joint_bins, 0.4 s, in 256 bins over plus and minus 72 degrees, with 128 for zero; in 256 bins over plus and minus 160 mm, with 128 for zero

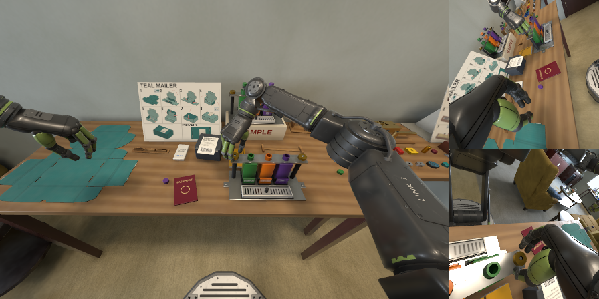R joints 90 17 -83 60 123 -95 -88, 495 -38 148, 0 1 -100, -70 72 0, 36, tips 15 21 124, 24 72 125, 6 72 125, -10 40 66, -21 39 60. L joints 97 84 -75 96 121 -86 -46, 399 398 238, 0 0 -100, -47 88 -1, 14, tips 15 -32 124, 23 -61 126, 7 -61 125, -10 -40 66, -21 -39 59. Torso joints 357. Base. Head 0 43. Camera 105 2 531, 73 0 -68, 0 -100 0

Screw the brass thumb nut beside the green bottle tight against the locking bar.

127 128 128 128 127 129 127 70 128 131 128 127 123 128 128 124 128 128 128 128 128 128 128 128 128 128 128 128 128 128 37 128 128 128 128 128 128 128 128 128 128 128 128 128 128 128 128 128 128 128 128 128
